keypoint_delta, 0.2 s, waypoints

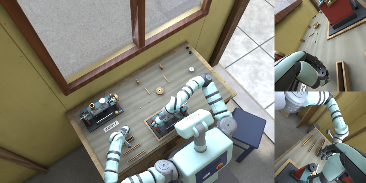R 100 1434 471, -1 100 0, -87 -1 -49, 54, tips 13 6 104, 20 72 105, 5 72 105. L -111 1567 451, 0 100 0, -31 0 -95, 15, tips 13 -25 104, 20 -53 105, 6 -51 105. Base. Camera 1609, -2 90 44, 100 3 0

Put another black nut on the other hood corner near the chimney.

R501460508503501503495501499t499500500i500500500m500500500 L503473501505500513496499485t501490497i499506498m500506498 B500500500
